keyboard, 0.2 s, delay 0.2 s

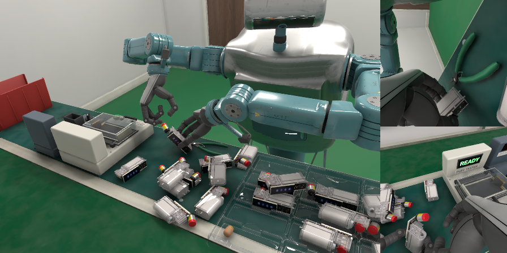R -101 396 733, 51 77 -39, -86 44 -24, 11, tips 17 28 106, 18 65 108, 6 43 74. L -63 438 686, -77 62 -13, 9 -9 -99, 35, tips 16 -23 124, 22 -73 125, 4 -72 124. Camera 476, -4 50 87, 100 9 0

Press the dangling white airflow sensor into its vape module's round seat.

R> a1 r13 w7 i2 q6 j5 z6 thumb 0 -1 0 index 0 2 0 L> d19 r18 s9 i2 e1 l6 x15
